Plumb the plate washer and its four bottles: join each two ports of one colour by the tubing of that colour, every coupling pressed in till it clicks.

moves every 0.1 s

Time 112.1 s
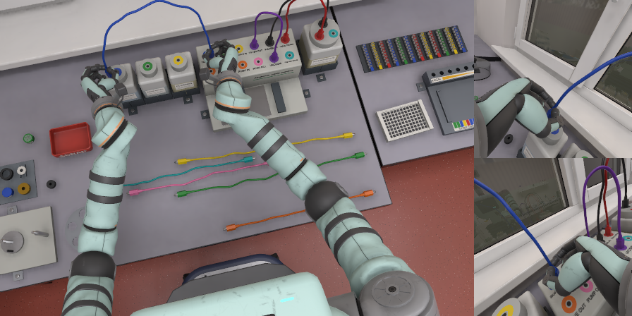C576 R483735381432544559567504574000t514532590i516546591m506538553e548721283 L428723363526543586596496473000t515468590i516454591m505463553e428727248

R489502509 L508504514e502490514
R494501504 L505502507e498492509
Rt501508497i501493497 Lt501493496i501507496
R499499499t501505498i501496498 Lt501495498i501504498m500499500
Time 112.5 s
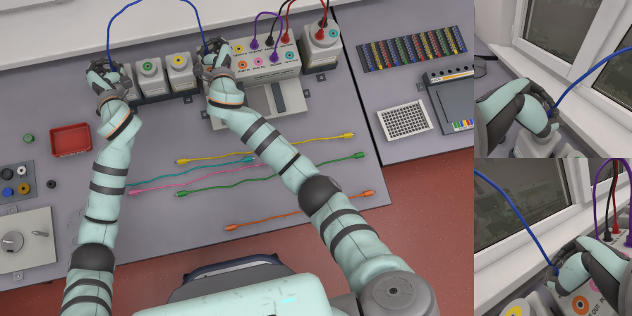C576 R480736383433544559567503574000t514532590i516546591m506538553e544718285 L430725366526544586596497473000t515468590i516454591m505463553e428724252

Rt501504499 L501499499t501496499
Rt501504498i501496498
Rm500500501
hold
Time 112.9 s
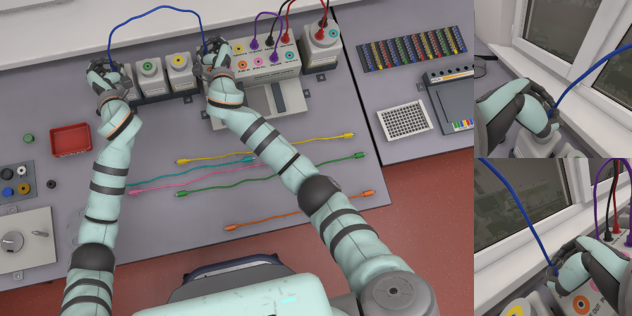C576 R480736383433544559567503574000t514531590i516546592m506538553e544717285 L430725366526544586596497473000t515469590i516454592m505462553e428724252

R501498498
R502498498 L501497499
hold
hold
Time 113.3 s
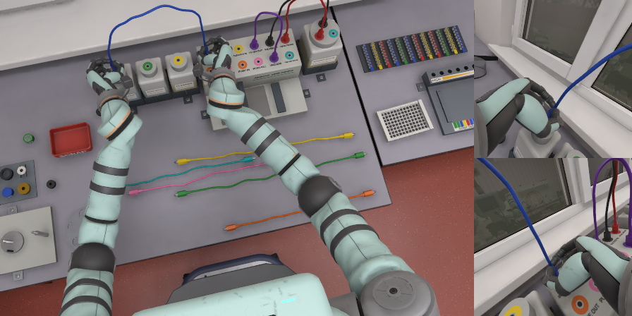C576 R480736383433544559567504574000t514531590i516546592m506538554e544718285 L430725366526544586596497473000t515469590i516454592m505462553e428724252

hold
hold
hold
R502499499 L500501498
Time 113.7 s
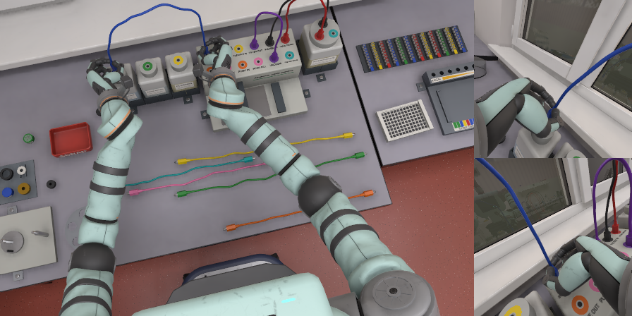C576 R481736383433544559567503574000t514531590i516546592m506538554e544718285 L430725366526544586596497473000t515469590i516454592m505462553e428724252

R504500500 L499504497
R504501500 L499505498
R502501499 L500505498
R500502499 L500505498
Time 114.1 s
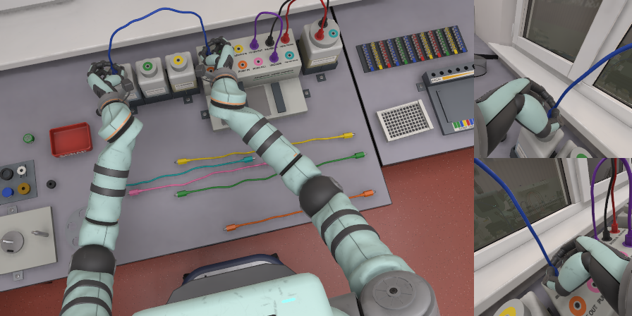C576 R482737383433544559567503574000t514531590i516546592m506538554e545718285 L429727366526544586596497473000t515469590i516454592m505462553e428725251

R500503499 L500505499
R500504500 L500506499t500495497
R500505501 L500507500t500494497i501506497
R499506501t501505498 L500506500t500493497i501507497
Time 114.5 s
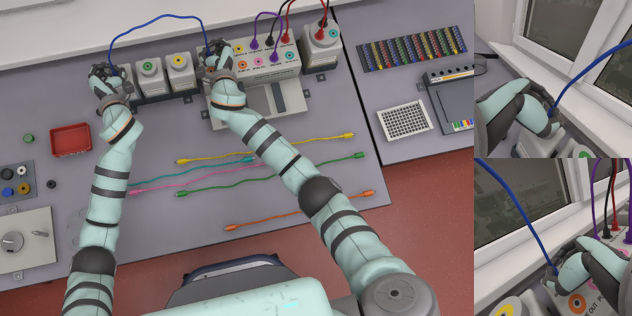C576 R481739384433544559567503574000t515531590i516546591m506538554e544717285 L429729366526544586596497473000t516468590i516453591m505462553e428725250

R500507500t501506497i501495497 Lt500493497i501508496
R500506500t500507497i501494497m500500499 Lt500492496i501509495
Rt500508497i501493496 L500504501t500491496
Rt500508497i501492496
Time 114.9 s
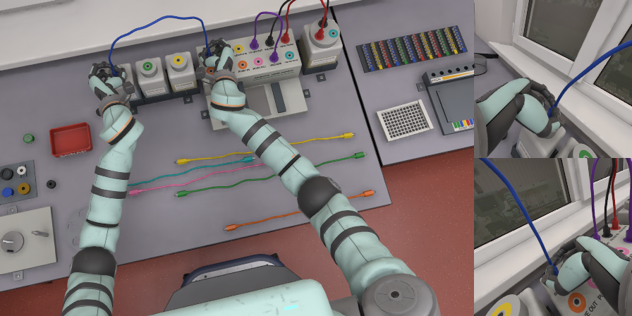C576 R481740384433544559567503574000t516532589i517546591m506538553e543717285 L430729366526544586596497473000t516468589i518454591m505462553e428725250

Rt500509496i501491495
hold
hold
hold
hold
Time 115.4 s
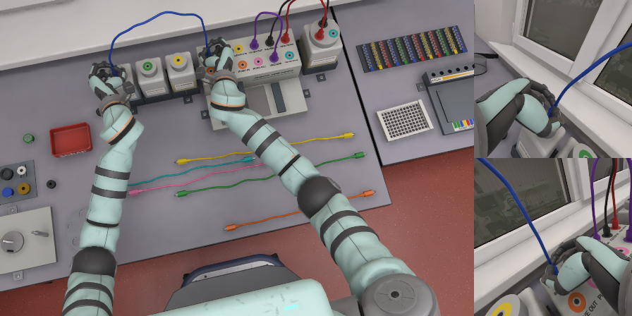C576 R481740384433544559567503574000t517532589i518546591m506538553e543717285 L430729366526544586596497473000t517468589i518454591m505462553e428725251

L499507502
L499511502
L499513502
R500504500 L499515501
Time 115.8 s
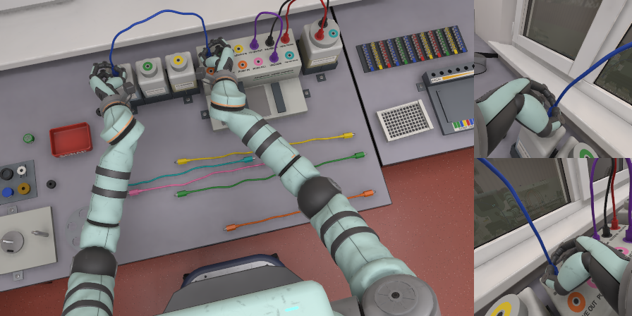C576 R481740383433544559567503574000t517532589i518546591m506538553e543717285 L430731366526543586596497473000t517468589i518454591m505462553e428725251

R499507501500500500500 L499512501
R499511501 L499510500
R500513501 L499504500
R500514502 L499498500e497500500
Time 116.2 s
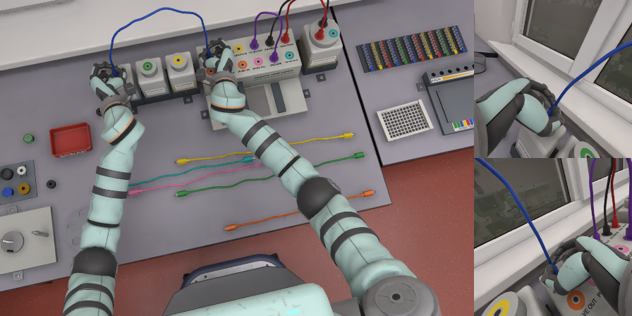C576 R481741383432543560567503574000t517532589i518546591m506538553e543717285 L430731366526544586596497473000t517467589i518453591m505462553e428725251

R500514501 L499497501
R501508500
R502502499
R502496499 Lt499495497i499506497
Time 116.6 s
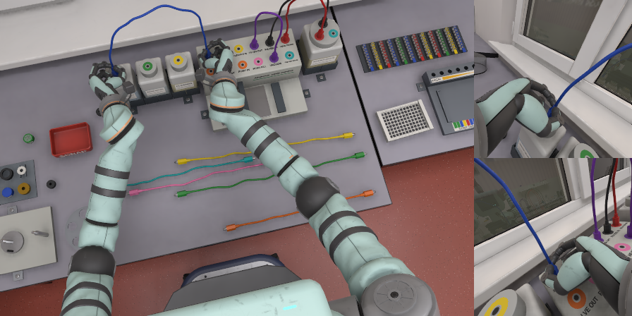C576 R481742384433544559567503574000t518532589i518546591m506538553e543717285 L429730366526544586596497473000t516468590i518454591m505462553e428725251

R501495499 Lt499495498
R501497499
Lt500493497i500507496
Lt500492496i501508495
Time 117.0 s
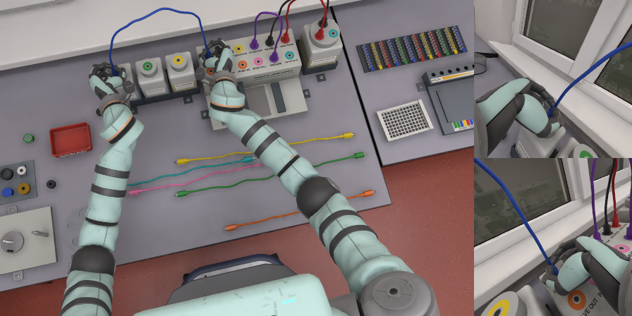C576 R481741384433544559567503574000t516532590i518546591m506538553e543718285 L429730366526544586596497473000t515468590i516454591m505462553e427725251

Rt499507496i499493496
R501498499t499505497i499495497m500500502 Lt500495497i501505497m500501502
Rt499499499i499501499m500500505 L500499499t500501500i499500499m500502506
R501499499t500496500i500505500m500499509 Lt499505500i498495500m500501506
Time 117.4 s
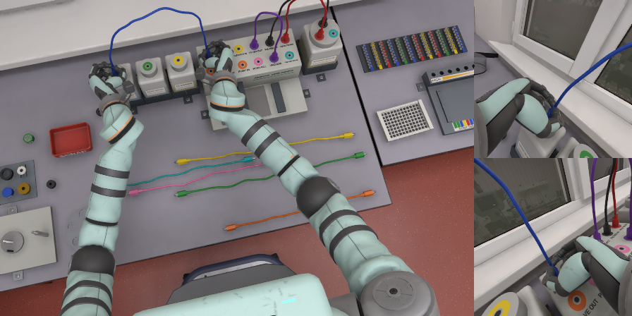C576 R481741384433544559567503574000t515531590i516547591m506537555e543718285 L429730366526544586596497473000t516469590i517453591m505463555e427725250

Rt500496500i499506500 Lt499505501i498494501m500501507
Rt500496501 Lt499504501i499494501m500500505
Rt500498501 L501498499i499498500
hold
Lt500499500
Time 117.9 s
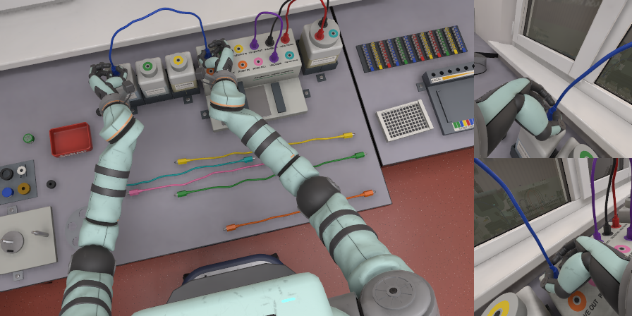C576 R481741384433544559567503574005t515526591i515552591m506537562e543718285 L429730366526544586596497473006t515474591i515447592m505464562e427725250

R501497498 L500497498t500499500
R503496497 L500496496
R508494493 L498494490
R513491487 L496491483
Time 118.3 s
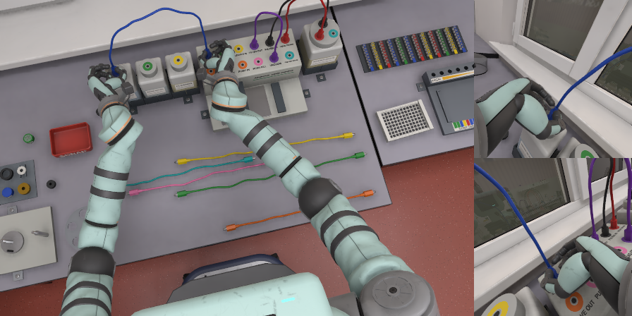C576 R483740383433544559567503574005t515526591i515552591m506537562e545720284 L429729364526544586596497473005t515473591i515448592m505464562e427726249

R520489479499499498500e524515489 L496490474498501502500
R526489473499498494500e531517486 L497492467496503505500
R528493468497495487500e533515486 L504499464491506510500
R530498467495492481500 L512507465486508515500
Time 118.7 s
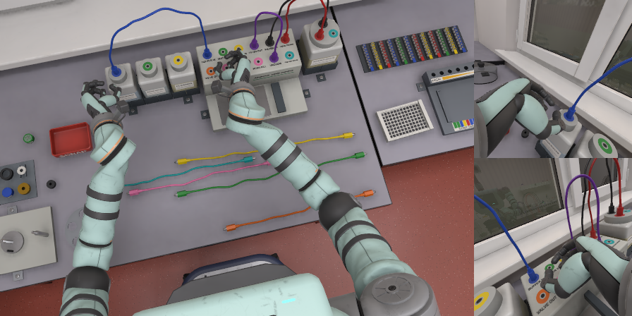C576 R493737372435552556565499576005t515526591i515552591m506537562e558727277 L428727351526552581595502469005t515473591i515448592m505464562e424731240

R532501468494490476500 L517513468483510519500e492503487
R536502470493489473500 L521516471482512520500
R540502473493489473500 L524516474481513520500
R544502475492489473500e539493498 L526515475480513521500
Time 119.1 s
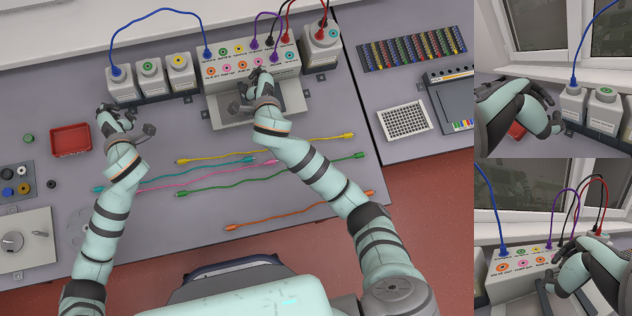C576 R509738358453578541549484586005t515526591i515552591m506537562e574729273 L437734338519578560585518451005t515473591i515448592m505464562e422732235

R547503476492489473500 L527514475480512521500
R549504477492489473500 L526512475481512521500
R548506476492489472500 L524511474481512521500e511502504
R547508475493489472500 L523511474481512520500
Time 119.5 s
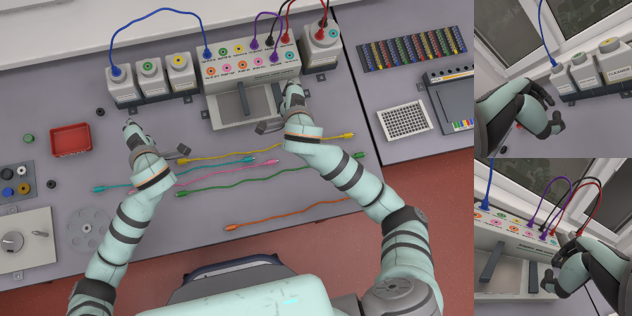C576 R531741348484595527525478594005t515526591i515552591m506537562e591725271 L448741326499595532567525430005t515473591i515448592m505464562e427734236

R545511474493489472500e536485491 L523512474481512520500
R544514473492489472500e534483490 L523514472481512520500
R543517472492489472500e531484488 L523516471481511520500
R542518472492490473500e528484487 L523518472481511520500
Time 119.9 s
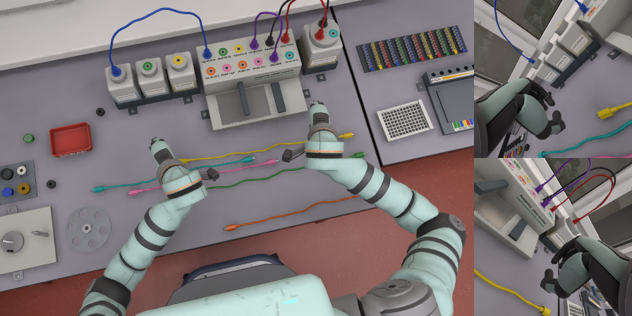C576 R552748336520596518500482598005t515526591i515552591m506537562e606718265 L457748313473596507546519413005t515473591i515448592m505464562e435736235

R541519472493490474500 L522519473482511519500
R538520473493491476500 L521519474483510518500
R535519476494493480500 L520519476486509515500
R530517479496494484500 L517518478489507512500
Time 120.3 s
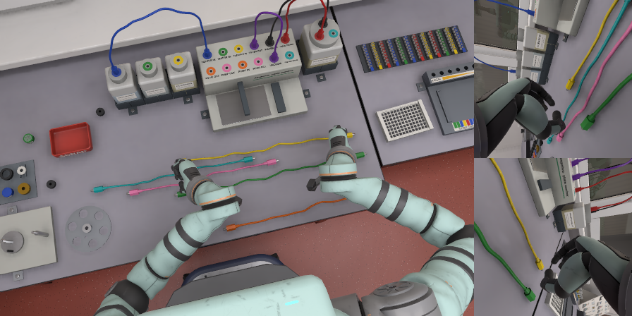C576 R570757325551585514482494598005t515526591i515552591m506537562e616711259 L466756302447584490528506404005t515473591i515448592m505464562e444737233

R522513484497496489500 L511513483492504508500
R514507489498498493500 L507507490495503504500
R506503495499499497500 L503503495
hold
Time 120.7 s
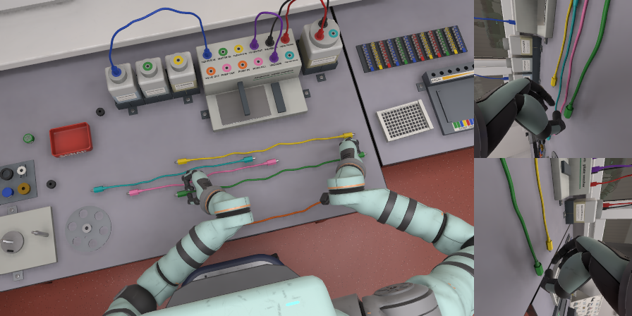C576 R578761320560579514477499597005t515526591i515552591m506537562e620709255 L470761297440579486522500403005t515473591i515448592m505464562e447738231

R499498499
hold
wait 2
L499499499
R498498499 L498500499
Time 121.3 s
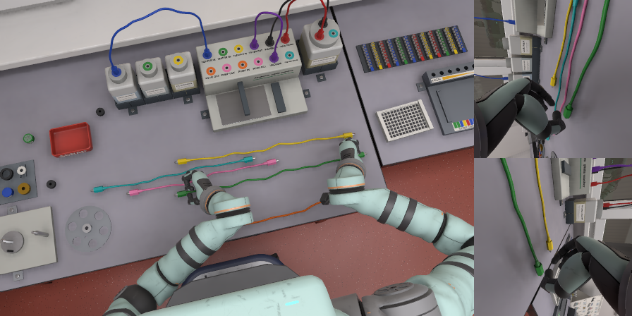C576 R578761320560579514477499597005t515526591i515552591m506537562e620709255 L470761297440579486522500403005t515473591i515448592m505464562e447738231

hold
hold
hold
R500504500e499499504 L499504500e496499504
R500510501500500499500 L499510500e493499505
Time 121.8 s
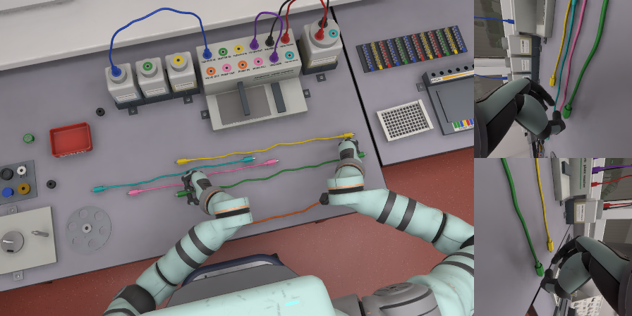C576 R577762320559579514477499597005t515526591i515552591m506537562e620709256 L470762297440579486522500403005t515473591i515448592m505464562e446738231

R500514502 L498514500500501500500
R500514501 L499515500
R500510500500499500500 L499511500
R500506499 L499506499
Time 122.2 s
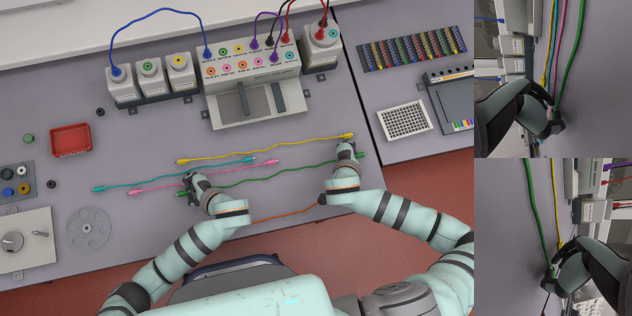C576 R578768321560579514477500597005t515526591i515552591m506537562e618711256 L469768297440579487522500402005t515473591i515448592m505464562e444738232

hold
L500501499
Ri500499500 Lt500501500
hold
R499500499t501503500i500498500 Lt501499500i500503500
R499501499t501505500i501496500 Lt501496500i501505500
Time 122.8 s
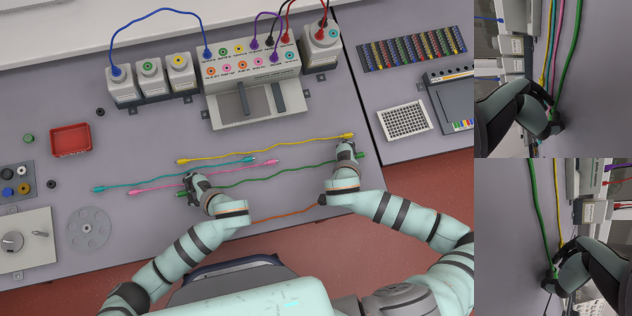C576 R578769321560579515477500597005t514527590i515552591m506537562e618711256 L469769297440579487522500402005t514473590i515448591m505464562e444738232

Rt501504500i501496500
Ri500496500 Li500505500
R500500498t500502501i500496501 Lt500497500i501505500
Rt500502500i500496501 L499500498i501505500
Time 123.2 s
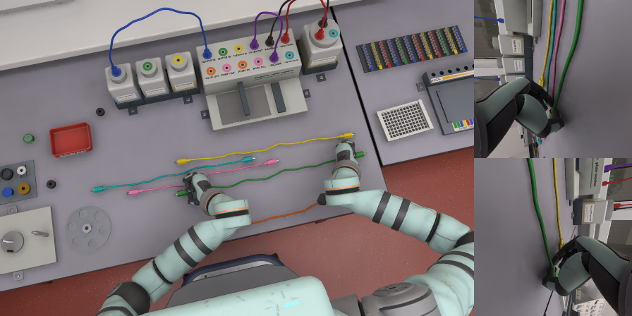C576 R577769321560579515477500597000t514531590i515549591m506537562e618711256 L469769298440579487522501402000t515469590i515451592m505464562e444738232

R500499498t501498500i500501500 Lt500497500i501505500
R500498498t501503498i501496498 L499499498t500499499i500503499
R500496499t501507496i501493496m500500497 L500497498t501495497i501507497m500500498
R499492500t501508496i501492496 L500493499t501491495i502510494m500500497
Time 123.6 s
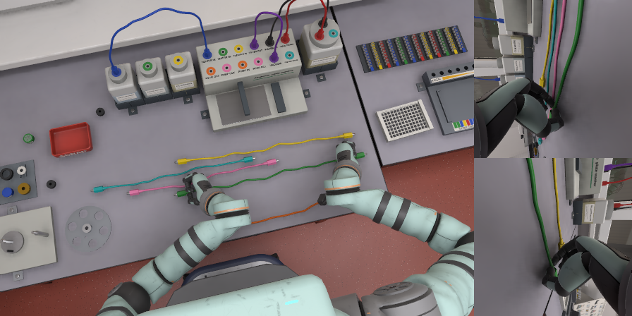C576 R577768321560579514477500597000t515531590i516547591m506537562e618711256 L469768297440579487522500402000t515469591i515452592m505464562e444738232

R498487500t501505498i501495498 L500487500t501493497i502507496
R497480501t501504499i501497499m500500497 L500481502t500495498i500505497m500500497
R496477502 L501478504i500505497m500500497
R496480503m500500497e500495506 L501480504
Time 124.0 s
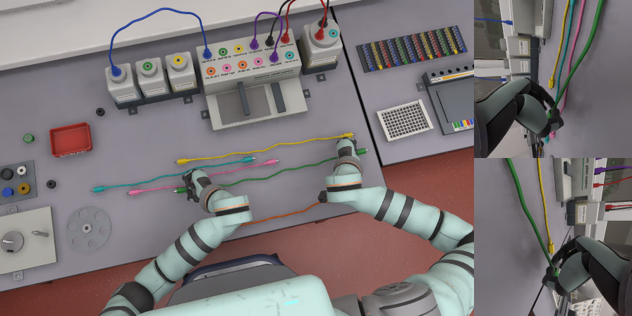C576 R576761322560579515477500597000t515531590i516547591m506537557e619710257 L470761299440579487521500402000t515468591i515453592m505464558e446738232

R497486502t500504498i500496498m500500497 L500486502m500500497
R499492500 L500493500
L500497499
R499498499m500501499 Lm500499498
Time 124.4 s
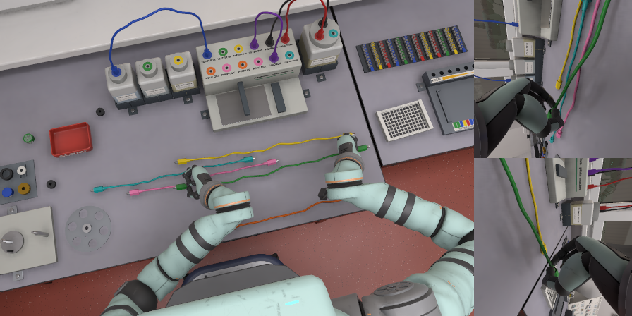C576 R576758323560579514477500597000t515531590i516547591m506537554e619708258 L470758299440579487521500402000t515468591i516453592m505463555e448737233

hold
R499498500 L499498500
R496495503501500504500 L496494503503500496500
R491491508502500510500 L491489508505500491500
R485486515503500517500 L484482515509500485500e473497507
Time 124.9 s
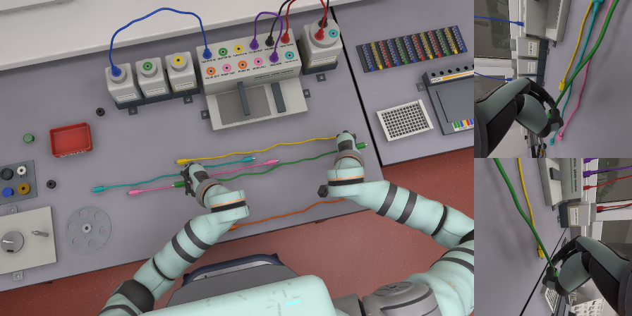C576 R574756325554583515477497597000t515531590i516547591m506538554e619708259 L468756301445583490522502402000t515468591i516453592m505463554e445737233

R481482521504501524500 L479475520513500480500e464495509
R478479524505501528500 L476471523515499477500e461493507
R477478525505502529500t501506497i501495497m500500499 L476470525516498476500
R477478525506504529500i501494497 L476469525518497476500
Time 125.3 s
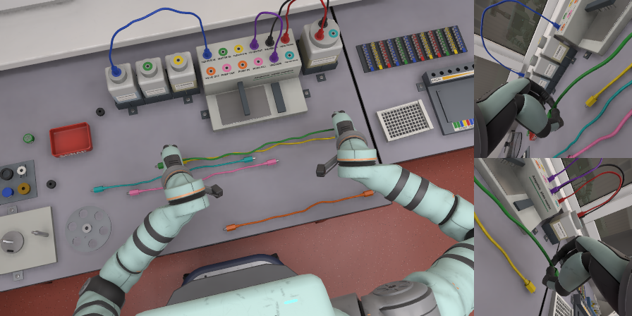C576 R564749335519596520483483597000t515531590i516547591m506538554e621704261 L460745312475596509526516405000t515468591i516453592m505463554e429734236

R476479525508505530500t501507496i501493496 L477470524518496476500
R474479524508506529500t501508496i501492496 L480471524518494477500t501494497i501506497m500500499
R471479523507508528500t501509495i502492495e483519504 L484472524518492477500i501507496e481493499
R467480523507510528500 L487472524517491477500t501492496i501508495
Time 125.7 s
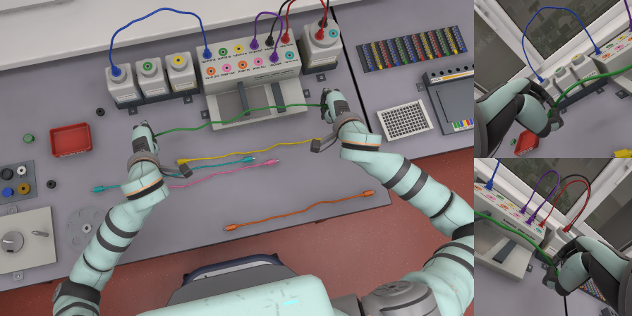C576 R551740347479593529503471596000t515532590i516546591m506538553e616710262 L452732324508593535543529414000t515468591i516453592m505462553e418731235

R464481523506511528500 L490473524516490477500i502509495
R462484522505512528500 L493478524515488477500t501491495
R461488521504513527500 L495482524515486477500i501509494
R461492521503515526500 L496489523513485477500t501491495e518505504
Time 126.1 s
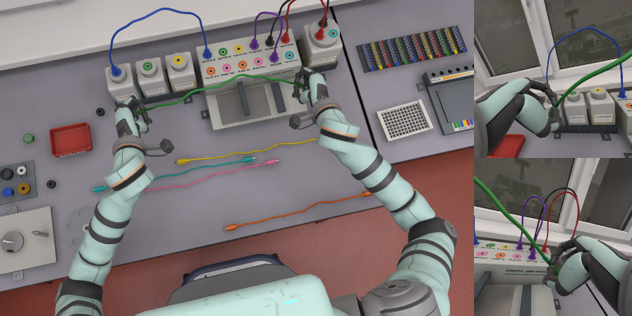C576 R536733356452578540529471591000t515532590i518546591m506538553e598724265 L449723335527579555564528428000t515468590i520455592m505463553e421732236

R460496521502516525500 L496495523512485477500i496508495e521504505
R457499523501517524500 L497499525511483477500i495506496e521501510
R455500524500518523500e430511509 L498500526509481479500e514495517
R452502525499519520500e437499517 L497501529507481482500e510489524
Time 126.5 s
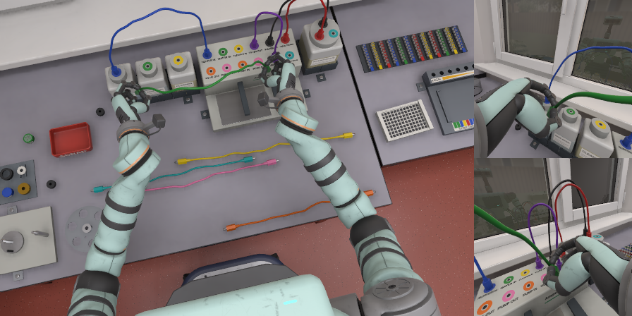C576 R515732368437553556561490578000t514532590i518546591m506538553e570733268 L448720348534553577588510454000t512467590i517454592m505463553e429732241

R452503526499517515500e447487525 L495502530505483485500i501509495e510486527
R459504526500513510500e456481527 L497504531503487490500e510485526
R467505525500508505500 L500505530502492495500e510484525
R476505522 L503505526
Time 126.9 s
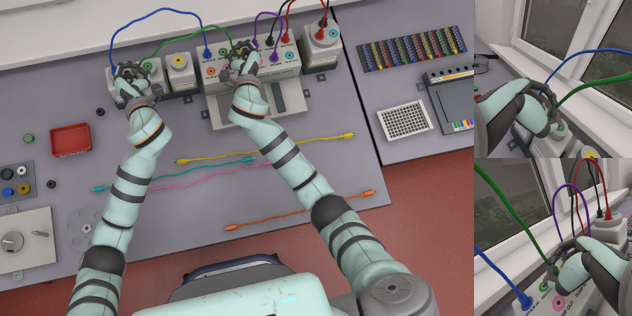C576 R498734379440544567575502566000t514532590i518546591m506538553e550726278 L446722361527544586596497472000t513467590i520455592m505463553e433725252

R484504517 L506504521
R490502510 L505503514
R495501505 L503501507
R498500502t502507497i499493497 L502500502t502493497i497507496
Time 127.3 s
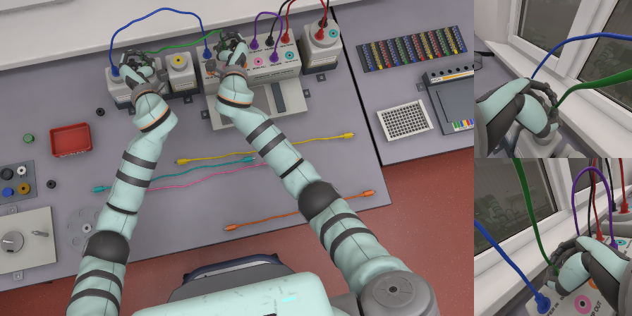C576 R491736386441544568576503565000t514532590i518546591m506538553e544720283 L448724370526543586596497473000t514467590i520455592m505463553e435721258

Rt501504498i498496498 Lt501496498i496504497
Rt501503499 Lt502496499i497504498
Ri500496498
hold
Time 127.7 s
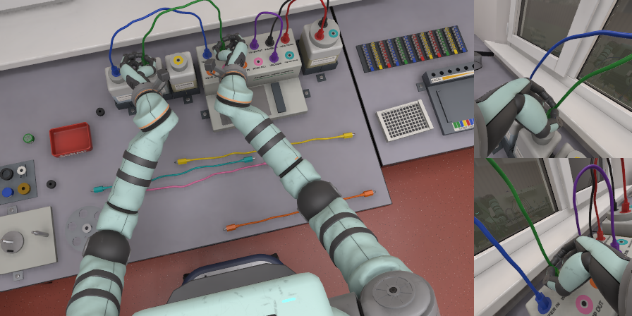C576 R491736387441544568576503565000t514532590i516546592m506538553e544720283 L448725370526544586596497473000t513468590i515454592m505463553e436721258

Li501505497
R501498499
R502498499 L501498499
hold
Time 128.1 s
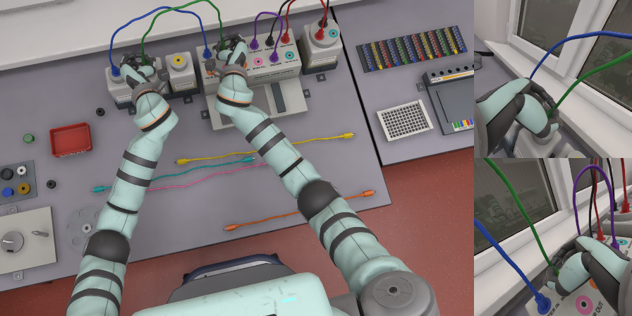C576 R491736387441544568576503565000t514532590i516546592m506538553e544720283 L448725371526544586596497473000t514468591i515453592m505463553e436721258

hold
hold
hold
hold
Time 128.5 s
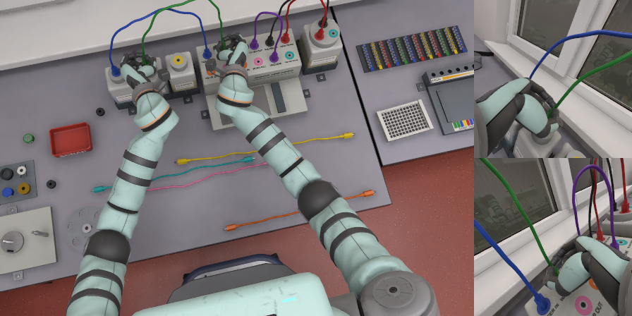C576 R491736387441544568576503565000t514532590i516546592m506538553e544720283 L448725371526544586596497473000t514468591i515453592m505463553e436721258

hold
hold
hold
hold
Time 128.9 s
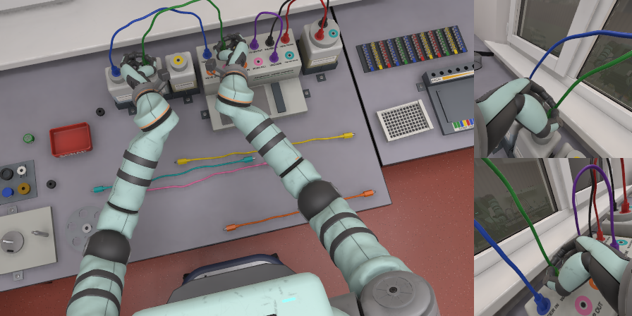C576 R491736387441544568576503565000t514532590i516546592m506538553e544720283 L448725371526544586596497473000t514468591i515453592m505463553e436721258

hold
R500499497 L501500498
R500500496 L501503498
R500501496 L501505498
R500502498 L500505498
